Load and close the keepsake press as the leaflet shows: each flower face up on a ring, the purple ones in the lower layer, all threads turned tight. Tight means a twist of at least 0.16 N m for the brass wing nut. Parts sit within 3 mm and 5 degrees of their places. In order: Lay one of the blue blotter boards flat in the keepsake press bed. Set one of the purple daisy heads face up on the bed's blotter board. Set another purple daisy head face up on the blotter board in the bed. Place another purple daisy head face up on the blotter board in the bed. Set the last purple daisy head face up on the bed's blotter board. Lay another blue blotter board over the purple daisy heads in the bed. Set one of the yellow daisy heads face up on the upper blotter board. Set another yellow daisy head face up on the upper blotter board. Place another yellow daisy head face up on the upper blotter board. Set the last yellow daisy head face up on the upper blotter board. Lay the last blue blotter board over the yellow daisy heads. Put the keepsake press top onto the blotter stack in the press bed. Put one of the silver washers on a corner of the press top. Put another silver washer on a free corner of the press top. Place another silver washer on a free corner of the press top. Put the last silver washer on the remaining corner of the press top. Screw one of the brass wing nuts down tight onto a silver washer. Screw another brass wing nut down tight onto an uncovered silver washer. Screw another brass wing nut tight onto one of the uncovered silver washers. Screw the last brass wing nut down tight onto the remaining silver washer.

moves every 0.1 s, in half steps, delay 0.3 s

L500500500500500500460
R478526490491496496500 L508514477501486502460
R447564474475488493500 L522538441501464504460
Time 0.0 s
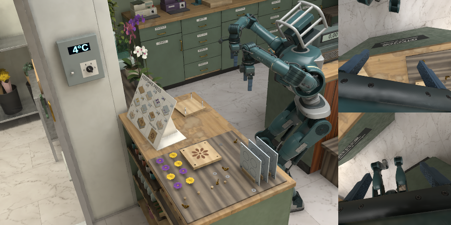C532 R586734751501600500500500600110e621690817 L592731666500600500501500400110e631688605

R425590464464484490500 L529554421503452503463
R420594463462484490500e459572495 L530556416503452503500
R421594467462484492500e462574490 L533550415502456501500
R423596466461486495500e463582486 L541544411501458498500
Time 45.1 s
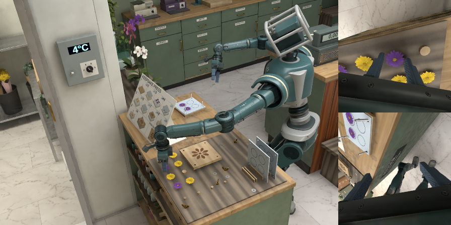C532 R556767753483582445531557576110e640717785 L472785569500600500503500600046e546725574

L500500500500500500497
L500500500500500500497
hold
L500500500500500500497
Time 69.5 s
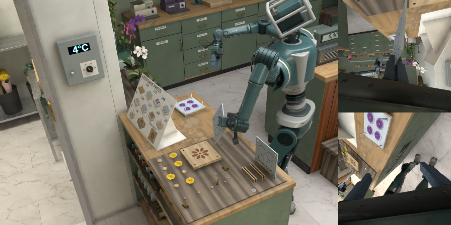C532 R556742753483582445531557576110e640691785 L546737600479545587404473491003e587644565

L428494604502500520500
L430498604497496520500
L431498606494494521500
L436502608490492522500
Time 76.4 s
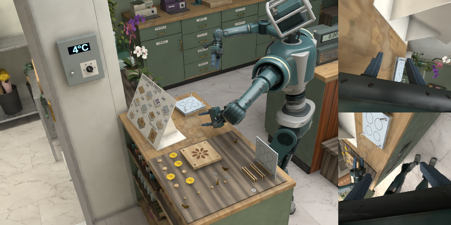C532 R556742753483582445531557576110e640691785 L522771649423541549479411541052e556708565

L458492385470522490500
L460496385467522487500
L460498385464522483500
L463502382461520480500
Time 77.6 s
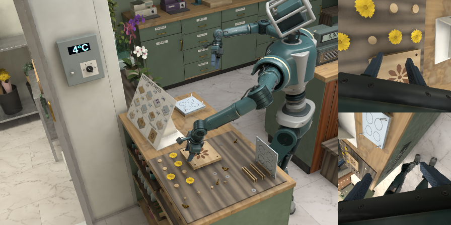C532 R556742753483582445531557576110e640691785 L501771571473593523492474596052e579680550

L509534422479512479500
L504524457488506489500
L502510487494502495500
hold
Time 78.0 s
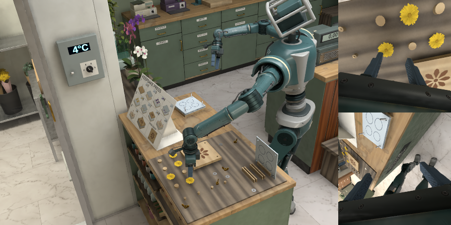C532 R556742753483582445531557576110e640691785 L502776548496600504500496600052e571685553

hold
hold
hold
L494516502
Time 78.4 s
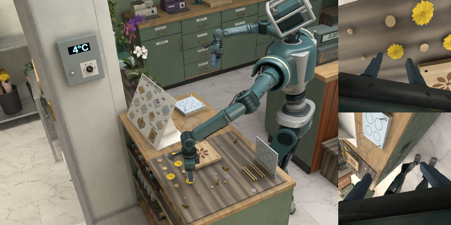C532 R556742753483582445531557576110e640691785 L503778544500600500502500600052e567688555

L490532501
L492532500
L496524499
L500514500
L500504500
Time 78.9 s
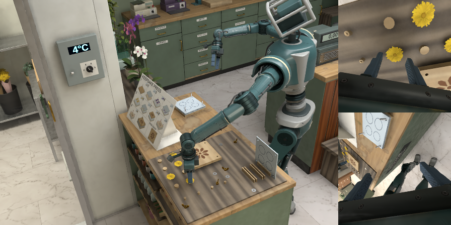C532 R556742753483582445531557576110e640691785 L501782544500600500502500600052e565691556

hold
L500498500500500500497
L500500500
hold
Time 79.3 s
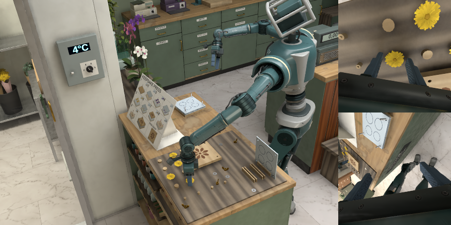C532 R556742753483582445531557576110e640691785 L501785544500600500502500600052e564692557

L500500500500500500497
hold
L500500500500500500497
hold
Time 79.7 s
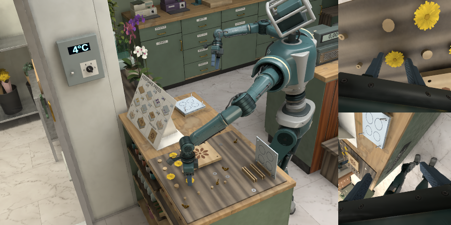C532 R556742753483582445531557576110e640691785 L501785544500600500502500600046e564692557

L500500500500500500497
hold
L500500500500500500497
hold
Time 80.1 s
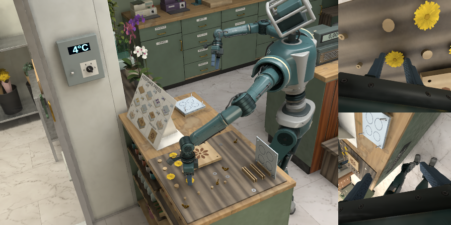C532 R556742753483582445531557576110e640691785 L501785544500600500502500600040e564692557

L500500500500500500497
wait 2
L501470516502500499500
L503440539506500498500
L506432571509502495500
L509438602511502495500
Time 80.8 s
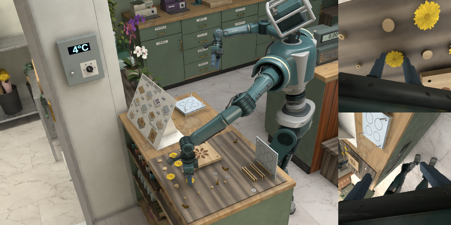C532 R555742753483582445531557576110e640691785 L501785545501600500502500600039e564692557

L509440614513502494500
L509440614512502492500
L507442617510502493500
L508444619511502495500
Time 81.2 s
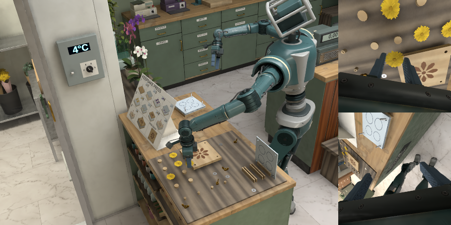C532 R556742753483582445531557576110e640691785 L502770563503600507503493600039e569686554

L508444619509502495500
L505446617509502495500
L504450620507500496500
L503454618505500496500
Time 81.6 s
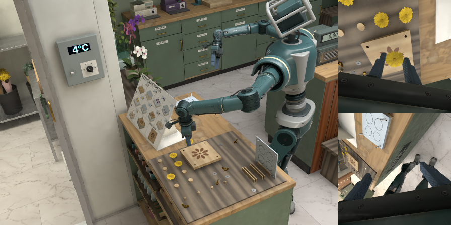C532 R556742753483582445531557576110e640691785 L504757589507599514504485599039e569686554

L504458622503500497500
L503466622
L501472625e434540567
L499478623498500501500e435530577
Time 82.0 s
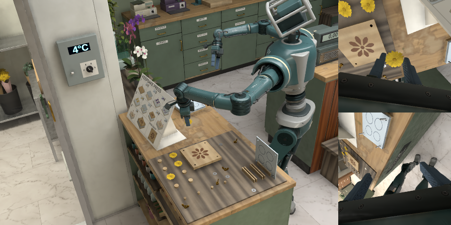C532 R556742753483582445531557576110e640691785 L505746615509598519504481598039e561692559

L497488624496498501500e437530589
L497498626496496501500
L497510624494496502500
L496520622493496504500
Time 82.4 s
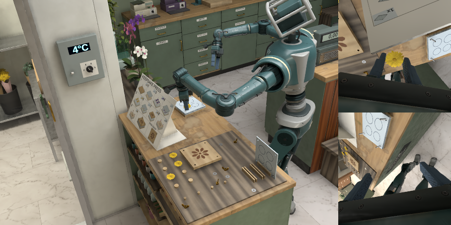C532 R556742753483582445531557576110e640691785 L505740643509598518503482598039e547701573

L494530621493496504500
L491540617491496505500
L490550614492494507500
L488558608492494507500
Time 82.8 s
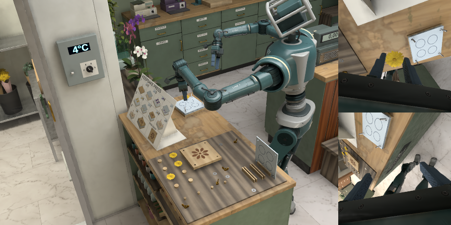C532 R556742753483582445531557576110e640691785 L503743670508599514500486599039e535707597

L489566605492494507500
L488568600492494507500
L487568589492494507500
L486566581493494506500
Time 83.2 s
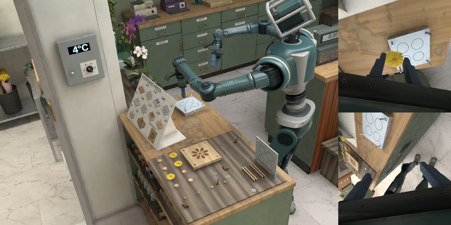C532 R556742753483582445531557576110e640691785 L501755695504600507496494600039e532710623

L490552557495496506500
L495524524
hold
hold
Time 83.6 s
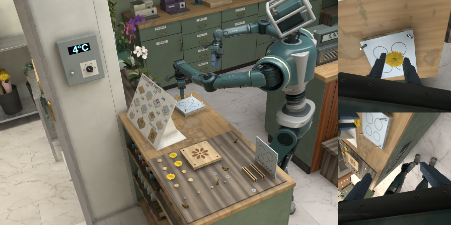C532 R556742753483582445531557576110e640691785 L499769715501600500492500600039e538712650

hold
hold
L498532501
L498562501
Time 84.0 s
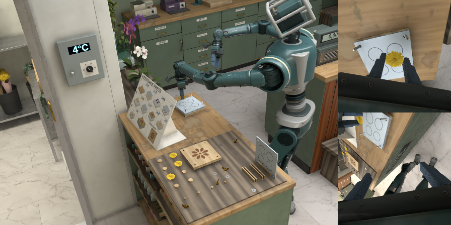C532 R556742753483582445531557576110e640691785 L498771716500600500492500600039e540711655

L500560500
L500538500500500500508
L500518500
hold
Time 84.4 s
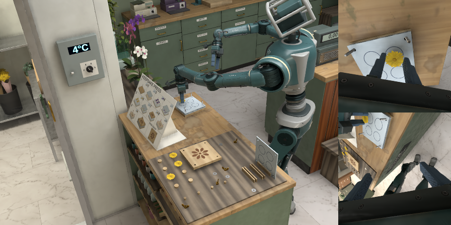C532 R556742753483582445531557576110e640691785 L498780716500600500492500600039e542714657

hold
hold
L500500500
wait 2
L500464500
L499430496500500500505
L493422471500504500500
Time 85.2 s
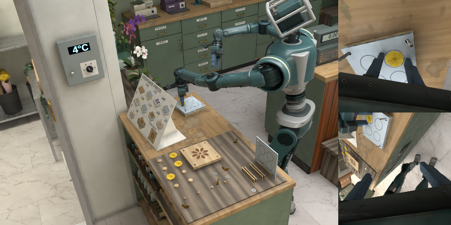C532 R556742753483582445531557576110e640691785 L498783716500600500492500600047e544716658

L491430440498506501500
L492436415498508501500
L496440401500510500500
L502444393502510499500
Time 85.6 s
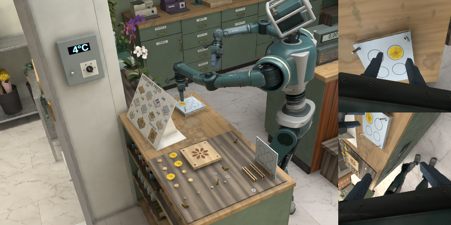C532 R556742753483582445531557576110e640691785 L498771714500600500493500600052e539712652

L506450392501508498500
L510454393501506498500
L514458390502506499500
L517462387504506499500
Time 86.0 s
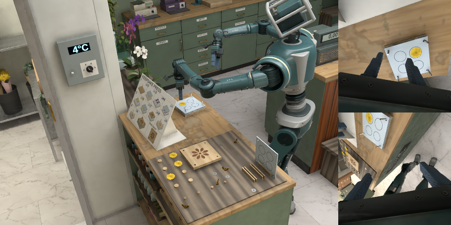C532 R556742753483582445531557576110e640691785 L497757693498600500500500600052e532709627

L518468384503506497500
L518472382503504497500
L516478385504504499500
L513488381
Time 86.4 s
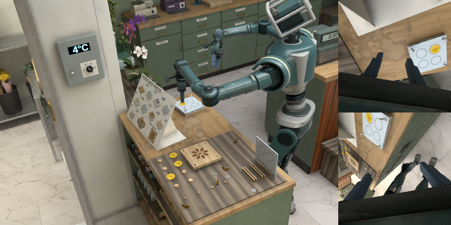C532 R556742753483582445531557576110e640691785 L500747669497600502504498600052e534706602

L509498381501502498500
L501508383503502497500
L495520383
L484536388500498500500
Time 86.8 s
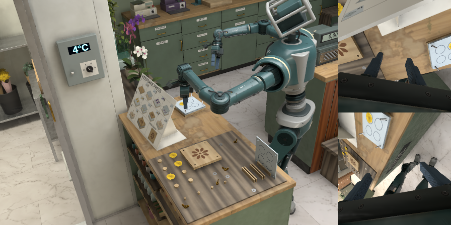C532 R556742753483582445531557576110e640691785 L504743643498600504507496600052e543702578

L472550398499496498500
L461564409498496499500
L450574423496496499500
L442582436494496500500
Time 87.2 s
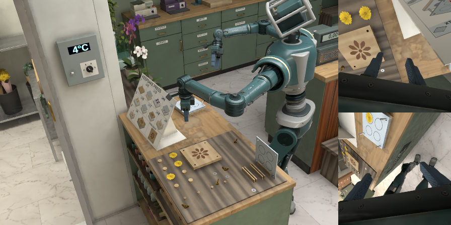C532 R556742753483582445531557576110e640691785 L503747617498600506508494600052e557695562

L439586449494496500500
L443586462494496502500
L455578476496496501500
L476546490
